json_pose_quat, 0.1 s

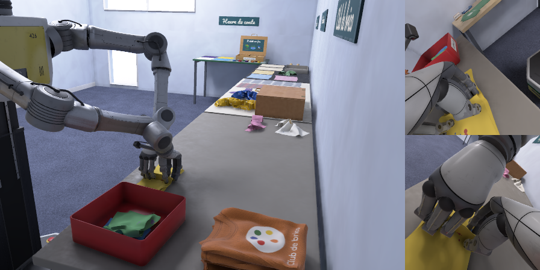R 629 111 17, 0 1 -100, 3 100 1, 17, tips 15 30 135, 25 63 136, 6 64 135, -11 60 131. L 546 110 17, 0 -1 -100, 3 100 -1, 16, tips 15 -31 135, 25 -64 135, 6 -62 135, -12 -60 131. Base. Camera 1094 -924 586, -29 90 -33, 95 32 3
{"right": {"position": [0.629, 0.111, 0.017], "rotation": [0.000, 0.014, 1.000, 0.003], "gripper": 0.017, "thumb": [0.015, 0.030, 0.135], "index": [0.025, 0.063, 0.136], "middle": [0.006, 0.064, 0.135], "ring": [-0.011, 0.060, 0.131]}, "left": {"position": [0.546, 0.110, 0.017], "rotation": [0.002, 0.014, 1.000, -0.006], "gripper": 0.016, "thumb": [0.015, -0.031, 0.135], "index": [0.025, -0.064, 0.135], "middle": [0.006, -0.062, 0.135], "ring": [-0.012, -0.060, 0.131]}, "base": [0.000, 0.000, 0.000]}

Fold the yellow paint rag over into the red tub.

{"right": {"position": [0.629, 0.110, 0.013], "rotation": [-0.001, 0.014, 1.000, 0.004], "gripper": 0.007, "thumb": [0.016, 0.036, 0.135], "index": [0.025, 0.057, 0.136], "middle": [0.006, 0.059, 0.135], "ring": [-0.011, 0.055, 0.131]}, "left": {"position": [0.545, 0.111, 0.013], "rotation": [0.001, 0.013, 1.000, -0.007], "gripper": 0.000, "thumb": [0.016, -0.037, 0.135], "index": [0.025, -0.061, 0.136], "middle": [0.006, -0.057, 0.135], "ring": [-0.012, -0.055, 0.131]}}
